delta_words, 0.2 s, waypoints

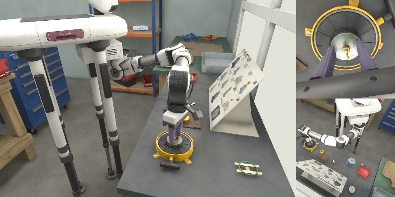R 89 468 552, -1 100 -1, -58 -1 -82, 40. Base. Camera 526, -1 48 88, 100 3 0

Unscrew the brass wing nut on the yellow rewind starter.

R right 2 up 4 away 4 tipaway 0 B500500500
